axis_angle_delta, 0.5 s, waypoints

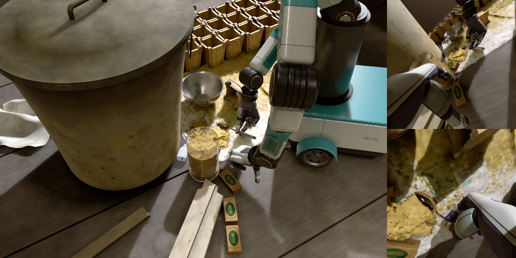R 296 97 32, 25 77 -58, -34 -49 -80, 0, tips 15 41 121, 23 53 121, 6 55 122, -8 29 64, -17 31 56. L 240 346 118, 0 0 -100, -76 64 0, 93, tips 15 10 122, 24 -103 119, 7 -105 122, -9 -31 78, -18 -32 70. Camera 182 1193 1204, 18 -67 -72, -98 -22 -4

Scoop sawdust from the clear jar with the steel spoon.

right position: -0.4 2.0 0.7; rotation: 0.63 -0.11 0.77 17.0; thumb: 0.1 1.0 -0.4; index: -0.1 -0.5 -0.2; middle: 0.0 -0.4 -0.2; ring: 0.0 0.0 -0.1; little: 0.0 0.0 0.1
left position: 0.0 0.0 0.0; thumb: 0.0 0.0 0.0; index: 0.0 -0.1 0.0; middle: 0.0 0.0 0.0; ring: 0.0 0.0 -0.1; little: 0.0 0.0 0.0
